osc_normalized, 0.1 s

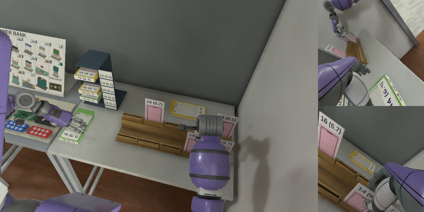R 536 -386 152, 0 0 -100, 100 -1 0, 23, tips 15 28 124, 23 66 125, 6 66 125, -10 40 66. L 489 160 70, 28 -3 -96, 1 100 -3, 96, tips 15 17 121, 21 -106 124, 4 -110 124, -13 -110 120. Base. Camera -6 -326 857, 68 13 -72, 23 -97 5

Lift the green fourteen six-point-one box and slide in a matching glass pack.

[0.000, 0.000, 0.000, 0.000, 0.000, 0.000, 0.51, 0.000, 0.000, 0.000, 0.000, 0.000, 0.000, 0.000, 0.000, 0.000, 0.000, 0.000, 0.000, -0.021, 0.008, -0.030, 0.000, 0.000, 0.000, -0.99, 0.000, 0.000, 0.000, 0.000, 0.000, 0.000, 0.000, 0.000, 0.000, 0.000, 0.000, 0.000, 0.000, 0.000, 0.000]
